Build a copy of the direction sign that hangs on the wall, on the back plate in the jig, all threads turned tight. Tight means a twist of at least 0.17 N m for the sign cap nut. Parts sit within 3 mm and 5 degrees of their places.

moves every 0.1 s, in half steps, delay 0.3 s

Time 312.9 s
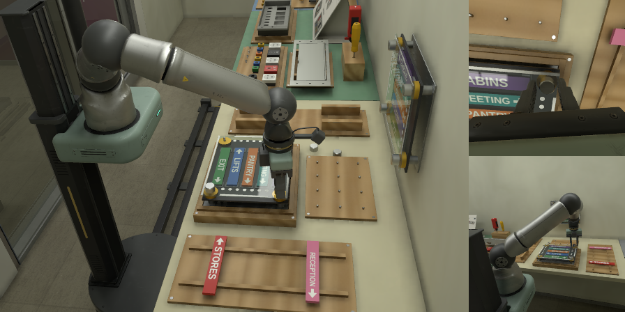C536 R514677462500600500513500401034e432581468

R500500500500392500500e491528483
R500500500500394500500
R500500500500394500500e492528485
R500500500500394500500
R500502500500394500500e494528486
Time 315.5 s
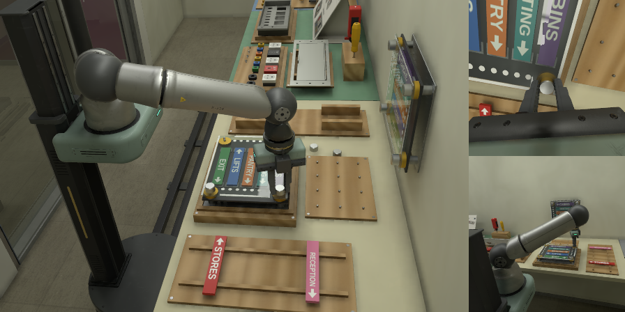C536 R514677462500600500600500504024e427593460

R497500500499606501500e509474517
R499500501499608501500
R499500501500608500500
R499500501500606500500e511474521
R497500500500606500500
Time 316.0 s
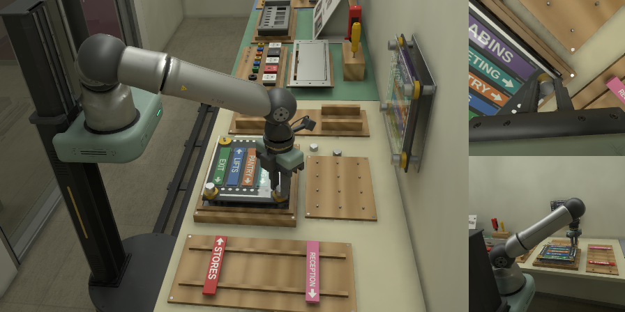C536 R514677462500600500555500416024e430586464

R497500500500606500500e514474523
R499500501500606500500
R499500501501608501500e515476525
R499500501501608501500
R499500501500606500500e517478526
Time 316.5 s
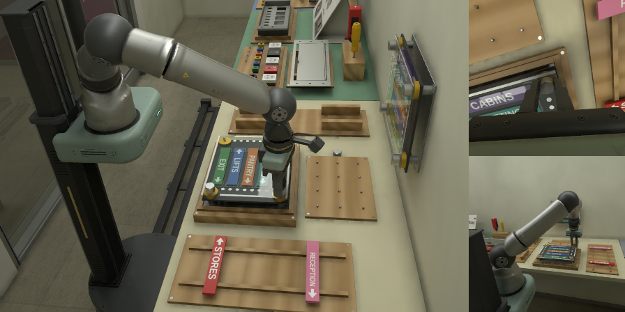C536 R514677462500600500456500410024e433578470

R499500501499606501500
R499500501500606500500e518480527
R499500501500606500500
R499500501500606500500
R499500501500606500500e518484527
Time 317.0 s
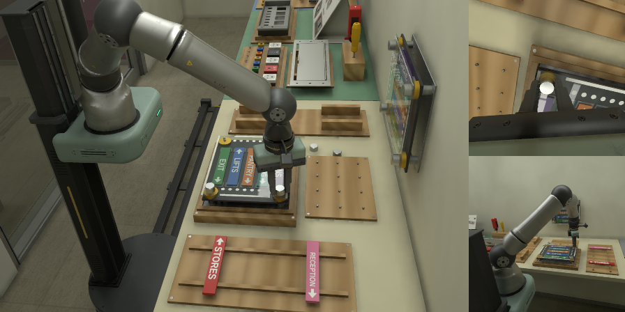C536 R514677462500600500400500492024e438572478

R499500501500606500500
R499498501500582500500
R499498501500538500500
hold
hold
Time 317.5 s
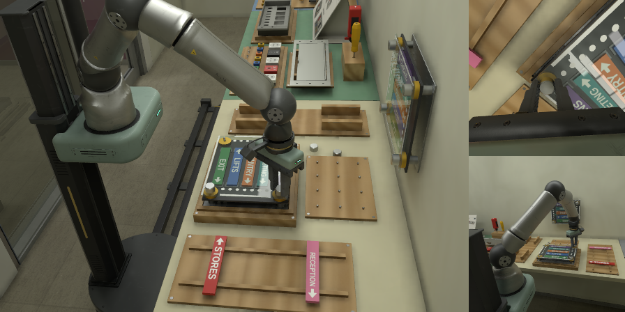C536 R514677462500600500442500582024e443567486

R500498500499500501510
hold
R500500500
hold
R500500500500492500500
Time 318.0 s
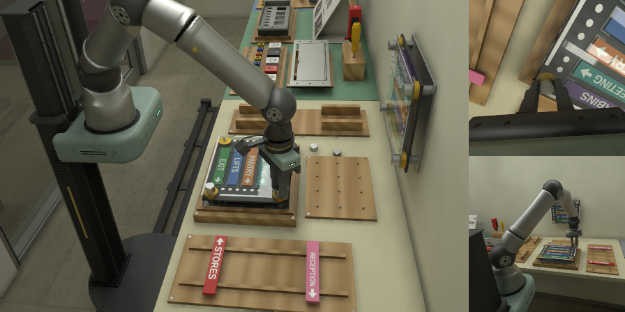C536 R514677462500600500457500590024e445566487

R500500500500454500500e488510481
R499500501501412501500
R499500499501396501500
R501500501500394500500e480518468
R500500500500392500500
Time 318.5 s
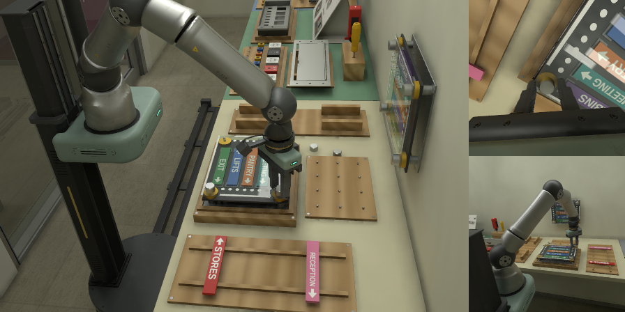C536 R514677462500600499444500583034e444567486

R499502499501392499500
R500500500500394500500e482522470
R500500500500394500500
R500500500501394501500
R500502500501394501500e485526472
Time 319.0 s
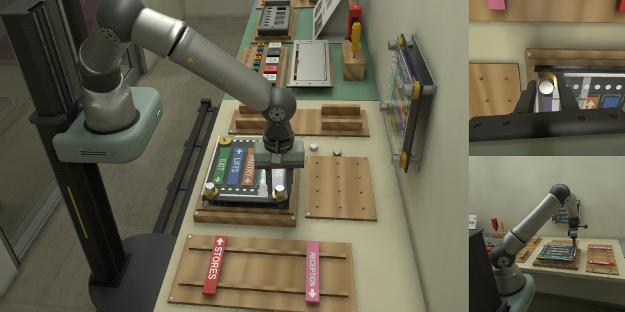C536 R514677462500600500400500505034e438571478

R500500500500394500500
R500500500500394500500e485528475
R501500501500394500500
R501502499500394500500e486528477
R500500500500392500500
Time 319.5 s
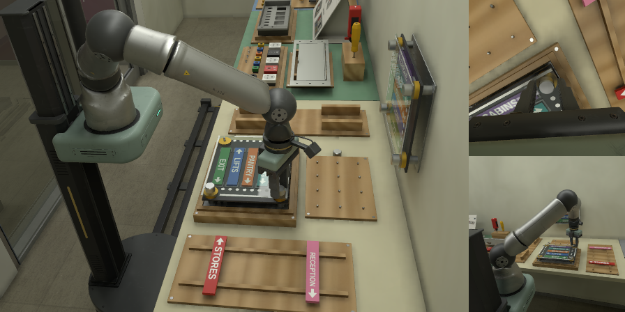C536 R514677462500600500453500412034e433578470

R500500500500392500500e488530478
R500500500500394500500
R500502500500394500500e491528483
R500502500500394500500
R500500500500394500500e492526485
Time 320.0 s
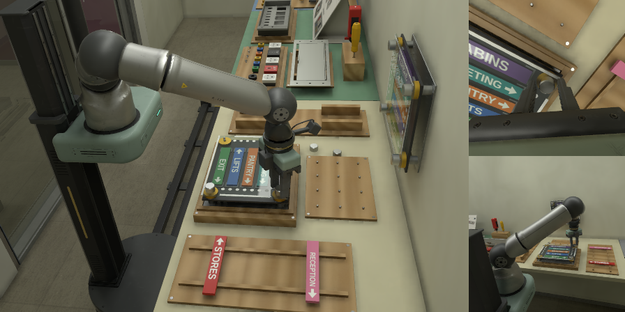C536 R514677462500600500552500415034e430586464

R500500500500394500500
R500500500500394500500e491528486
R500500500500392500500
R500502500500392500500e494526489
R500500500500394500500
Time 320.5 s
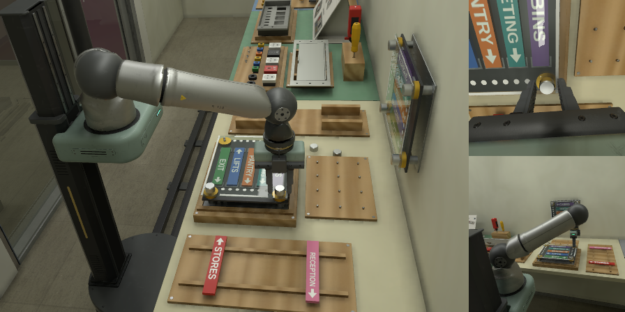C536 R514677462500600500600500501034e427593460

R500500500500402500500e495524490
R500500500500440500500
R500500500500480500500
hold
R500500500500500500466
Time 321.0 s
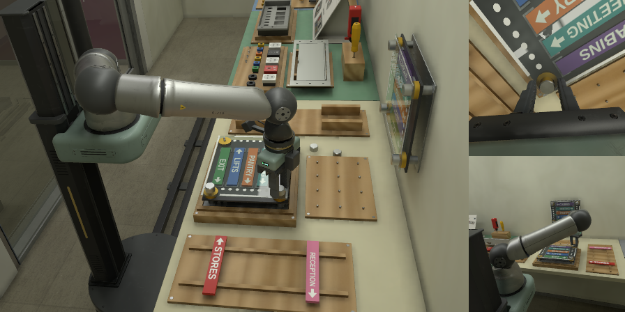C536 R514677462500600500552500585034e426600457

hold
hold
hold
R500500500500508500500
R500500500500546500500
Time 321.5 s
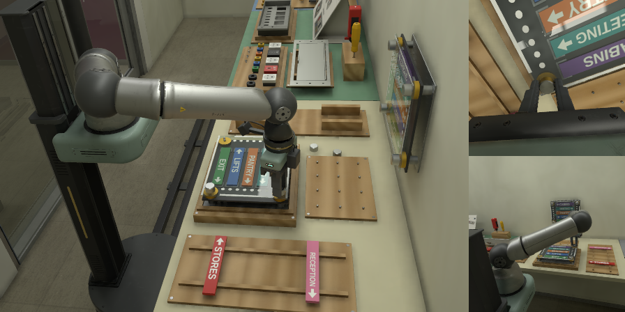C536 R514677462500600500544500590024e426601456

R500500500500586500500e502482507
R500500500500604500500
R500500500500606500500e505476510
R500500500500606500500
R500500500500608500500e503476511
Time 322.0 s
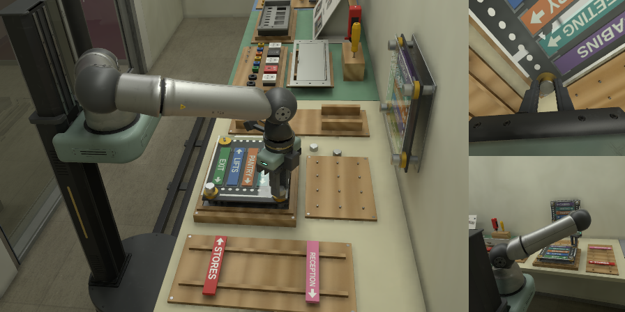C536 R514677462500600500572500569024e426599457

R500500500499608499500
R500500500499606499500e506474514
R500500500500606500500
R500500500500608500500e509472517
R499500501500606500500
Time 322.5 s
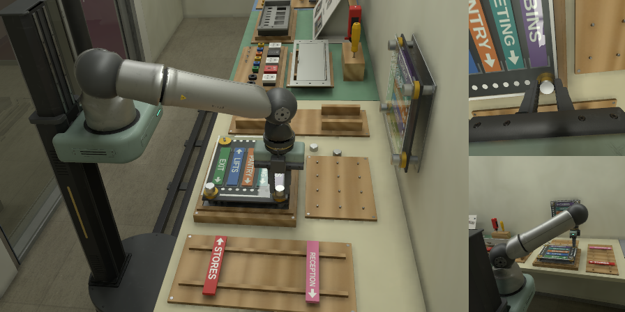C536 R514677462500600500596500473024e428591461

R499500501500606500500e511474518
R499500501500608500500
R499500501500608500500e512472522
R499500501499606501500
R499500501500608500500e515476522
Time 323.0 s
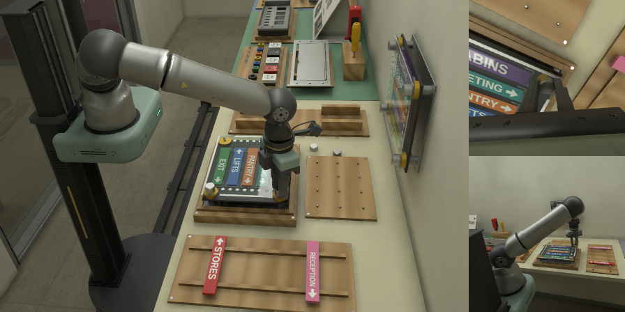C536 R514677462500600500527500404024e430584465

R500500500500610500500
R500500500500608500500
R500500500500608500500e517476526
R500500500500610500500
R500500500500610500500e515480528
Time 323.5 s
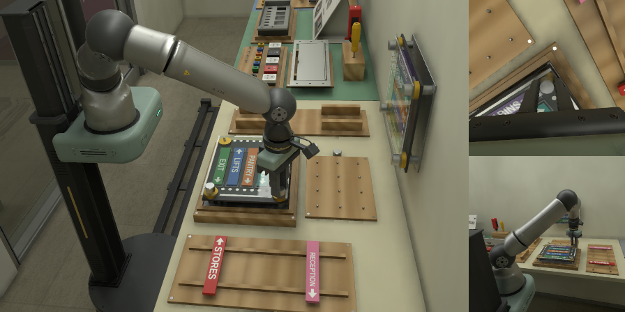C536 R514677462500600500439500421025e434577472

R500498500500608500500
R499498499500608500500
R499498499499608501500e520482529
R499498499499610501500
R497500500500602500500
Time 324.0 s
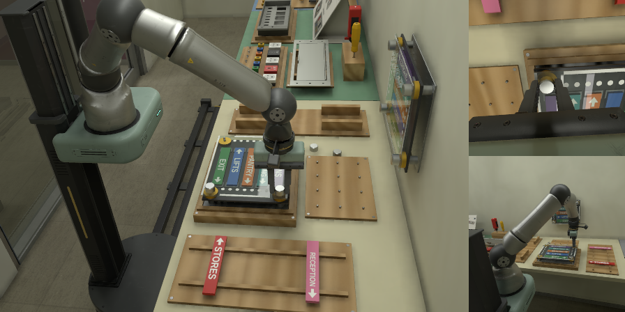C536 R514677462500600500402500522025e439571479

R499500501500562500500
R500500500500522500500
hold
hold
hold
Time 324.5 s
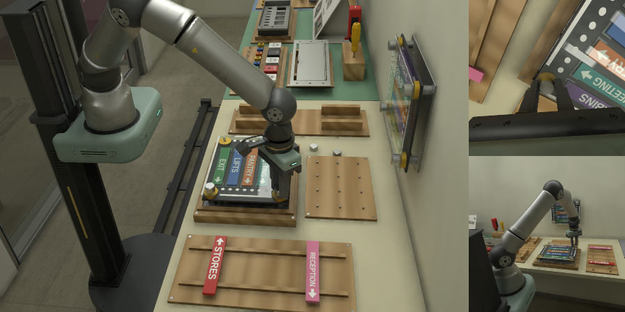C536 R514677462500600500455500589024e444566487

hold
hold
R499502501
hold
hold
R499502501500500500510
R499502501500500500509
R500500500
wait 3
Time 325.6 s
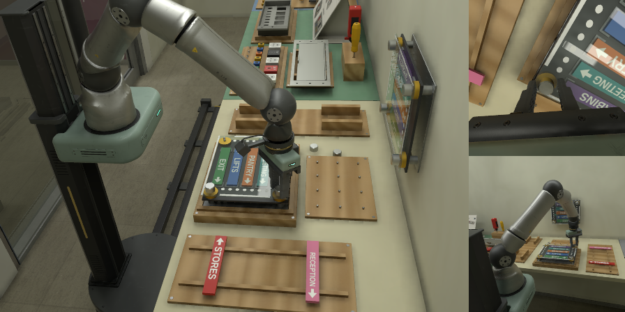C536 R514677462500600500457500590033e444566487

R500500500500456500500e489508482
R500500500500412500500
R499502499500398500500e480518468
R501500501500404500500
R500488500500442500500
R501478501500480500500
R510466512
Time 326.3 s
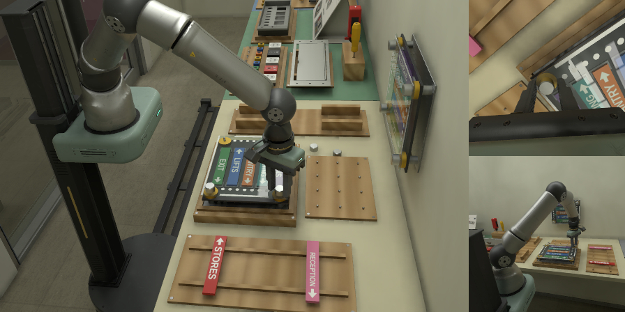C536 R514677462500600500417500555033e441569482

R521462527500500500503
R541480551500496500500e525498517
R557504571501494501500e543514518
R565516581501494501500e555520523
R565514581500492500500e555522526
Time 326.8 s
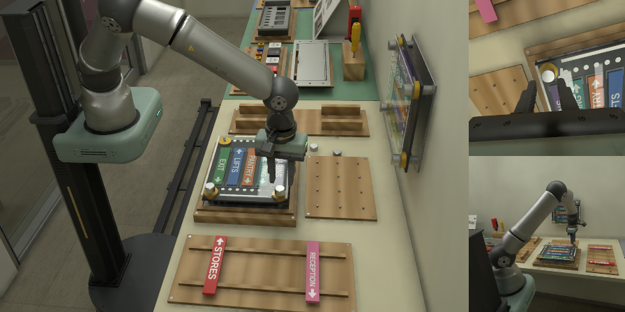C536 R516670465500600500405500531036e440567483

R563514579499492499500e555524529
R563516579499494499503e555526531
R565516581500494500500e557530533
R566516579500492500500e557532538
R563516579500492500500e556536540
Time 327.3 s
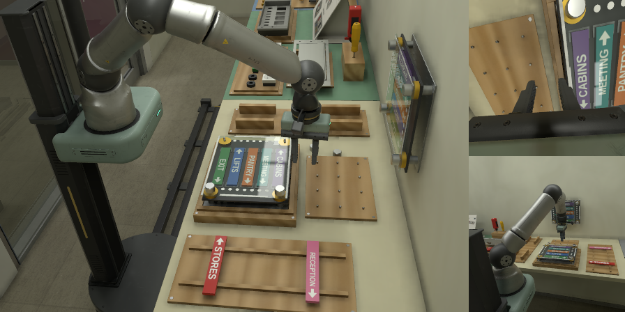C536 R534673486500600500403500524036e454572490

R562514578500494500500
R556512570501494499500
R548512560501494499500
R533508541
R519506523499498499500
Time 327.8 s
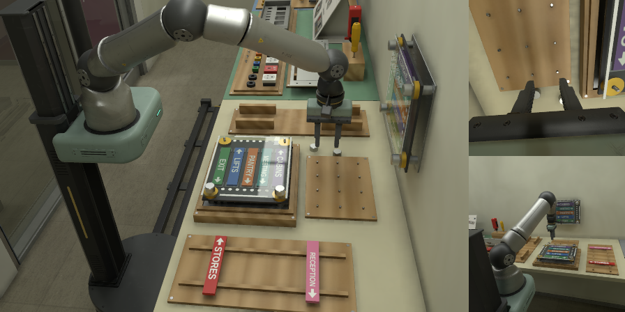C536 R551677508499600500402499518039e470582500

R508502510
hold
R500500500
hold
hold
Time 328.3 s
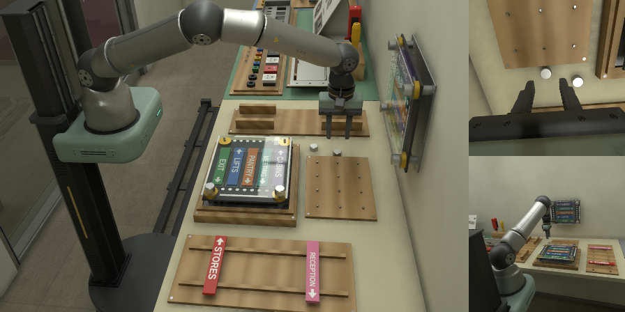C536 R560679519500600500401500515039e476587507

R501510501
R501520501
R503536500
R501546499e511530491
R501546501e510528492
R500538500
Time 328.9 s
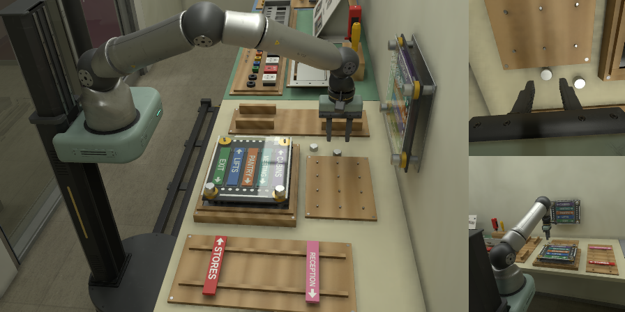C536 R560682519500600500401500515039e477588507

R500528500
R501522499
R500512500
R500504500
hold
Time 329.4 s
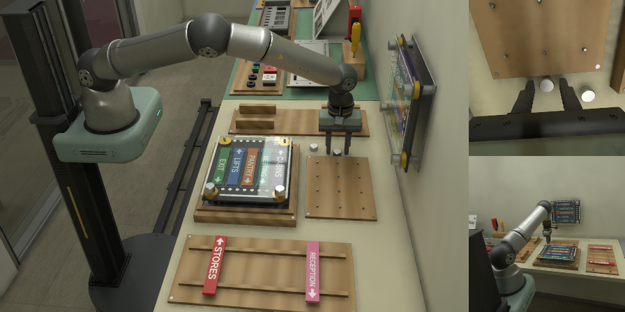C536 R560693519500600500401500515039e479594506

R500500500501500501493
hold
hold
hold
R500500500500500500468
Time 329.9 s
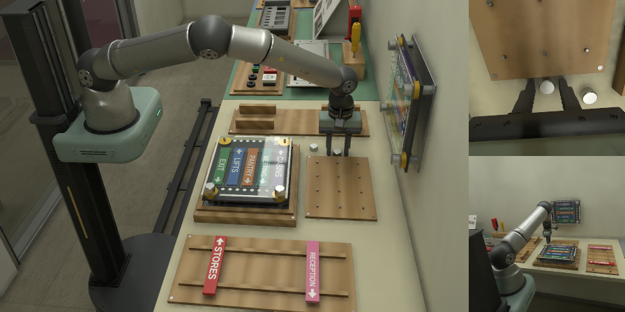C536 R560694519500600500401500515032e480596506

hold
hold
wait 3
R500490500
R500478500
R500458500
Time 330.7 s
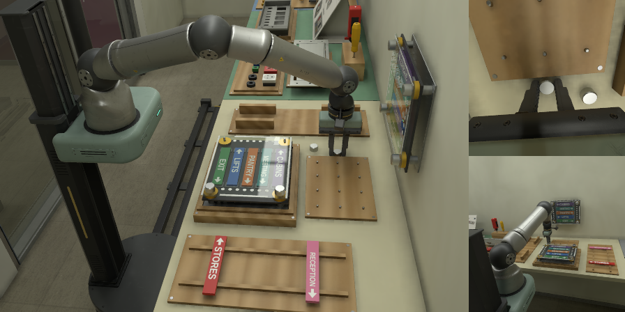C536 R560694519500600500401499515024e480596506

R496444499
R471438496
R443444491e451430477
R422458488500500500500e441428470
R412476487e437432475
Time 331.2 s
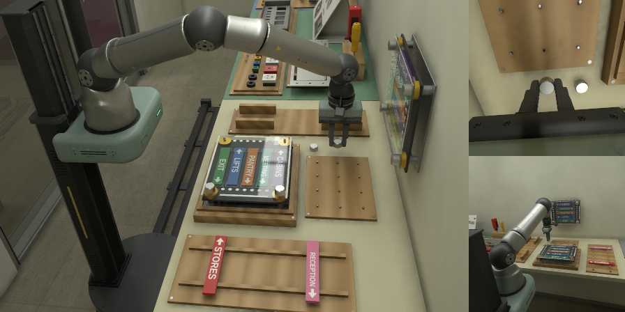C536 R559684518500600500401500515024e478590507

R407482489e435436482
R409482487e436440485
R419484488
R433488490
R454492494
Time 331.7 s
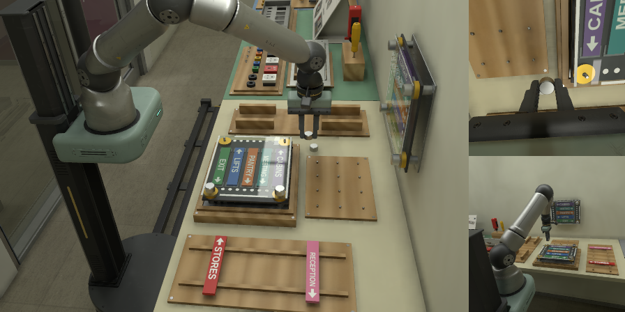C536 R536675515500600500401500515024e462571501

R474494496
R487498499
hold
hold
hold
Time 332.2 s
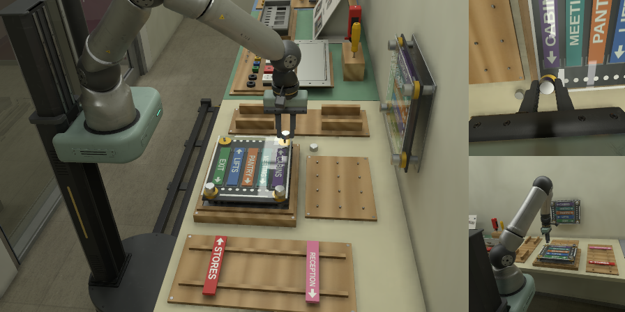C536 R523672513500600500401500515024e450561500

R502504507
R503510514
R502514515
R501516511
R500516506
R501514501499506499500
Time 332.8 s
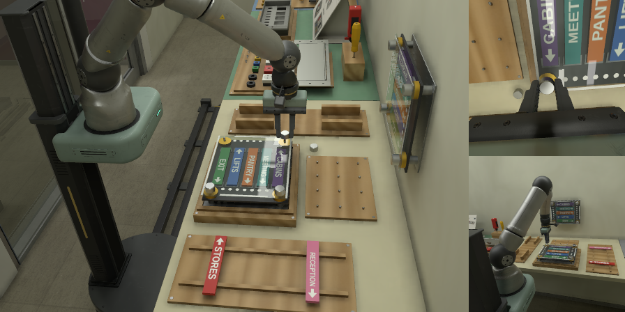C536 R523673515500600500401500515024e451561500

R500510500499538499500e505498507
R500508500501574499500
R501502499501588499500
R501502499500590500500
R501502499500590500500
